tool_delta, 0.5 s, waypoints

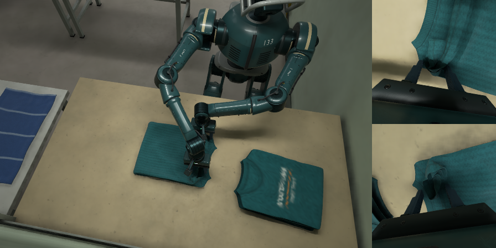R 64 1103 359, 11 98 -14, -97 14 21, 55. L 97 1103 530, 13 99 -8, -97 14 21, 55. Base. Camera 1934, 0 88 48, 100 -1 0

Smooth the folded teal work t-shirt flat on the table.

R499463505499500500499 L500462505499500500499 B500500500
